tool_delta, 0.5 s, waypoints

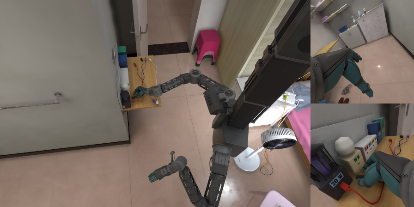R -148 1516 947, -68 67 -30, -40 1 92, 13, tips 15 27 124, 15 67 125, 6 44 74, -10 40 66. L 37 1458 299, -16 99 6, 89 12 44, 96, tips 15 12 123, 21 -106 124, 4 -106 125, -13 -107 122. Base. Camera 2357, 1 87 50, 100 -1 0

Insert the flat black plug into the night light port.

R486513524501500499501t500500500i500500500m500500500r500500500 L500500500 B500500500
